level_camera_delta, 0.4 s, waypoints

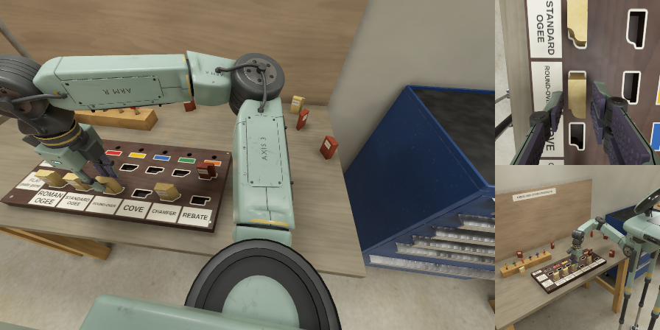R -364 385 261, -12 99 2, 13 0 99, 32. Base. Head 9 52. Camera 471, 0 78 62, 100 0 0

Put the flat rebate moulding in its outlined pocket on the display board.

R524459516500500500501 B500500500
